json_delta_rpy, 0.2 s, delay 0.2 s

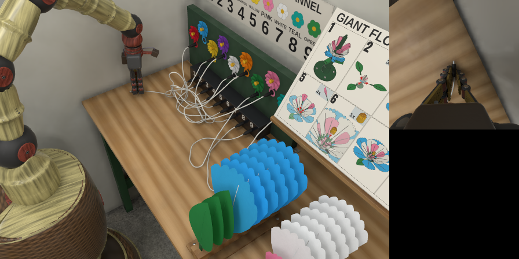R 496 300 20, -6 1 -100, 38 92 -1, 11. Camera 179 -831 919, 32 63 -71, 88 -48 -4

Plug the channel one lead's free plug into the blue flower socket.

{"arm": {"position": {"x": 0.3, "y": 0.6, "z": 10.6}, "grip": 0.00}}
